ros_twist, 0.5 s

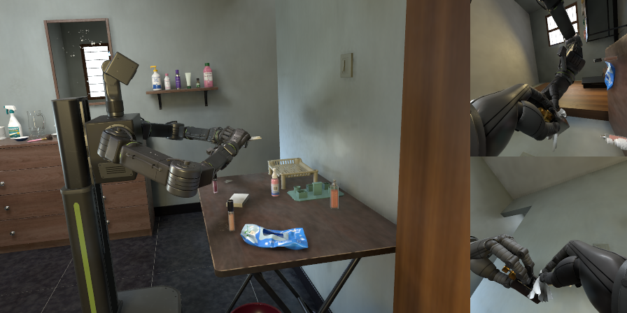R 549 5 997, 50 82 -30, 40 9 91, 0, tips 13 34 105, 14 45 106, 5 36 58, -8 35 51, -18 34 46. L 528 36 979, 69 -67 -28, 42 68 -60, 14, tips 13 -24 104, 20 -50 106, 5 -50 106, -9 -36 47, -18 -35 43. Base. Camera 297 -1436 1252, 14 97 -22, 99 -16 -6

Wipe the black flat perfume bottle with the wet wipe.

right_twist: {linear: {x: -0.010, y: -0.018, z: 0.010}, angular: {x: -0.17, y: -0.05, z: 0.09}}
right_gripper: {position: 0.000}
right_thumb: {thumb_x: 0.000, thumb_y: 0.000, thumb_z: 0.000}
right_index: {index_x: 0.000, index_y: 0.000, index_z: 0.000}
right_middle: {middle_x: 0.000, middle_y: 0.000, middle_z: 0.000}
right_ring: {ring_x: 0.000, ring_y: 0.000, ring_z: 0.000}
right_little: {little_x: 0.000, little_y: 0.000, little_z: 0.000}
left_twist: {linear: {x: -0.003, y: -0.006, z: -0.003}, angular: {x: 0.45, y: -0.46, z: -0.14}}
left_gripper: {position: 0.000}
left_thumb: {thumb_x: 0.000, thumb_y: 0.000, thumb_z: 0.000}
left_index: {index_x: 0.000, index_y: 0.000, index_z: 0.000}
left_middle: {middle_x: -0.001, middle_y: 0.002, middle_z: 0.001}
left_ring: {ring_x: 0.000, ring_y: 0.000, ring_z: 0.000}
left_little: {little_x: 0.000, little_y: 0.000, little_z: 0.000}
cmd_vel: {linear: {x: 0.000, y: 0.000}, angular: {z: 0.000}}
